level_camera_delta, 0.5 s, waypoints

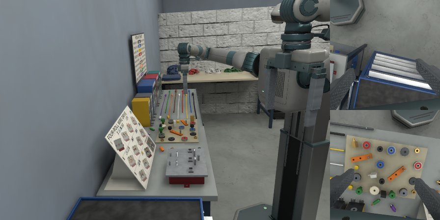R 112 394 1526, 0 100 -1, -8 -1 -100, 128. L 314 234 604, 0 100 0, 31 0 -95, 128. Base. Camera 684, -2 33 94, 100 5 0

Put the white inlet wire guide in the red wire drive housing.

R497503507500501500500 L500500500500500500500 B500500500
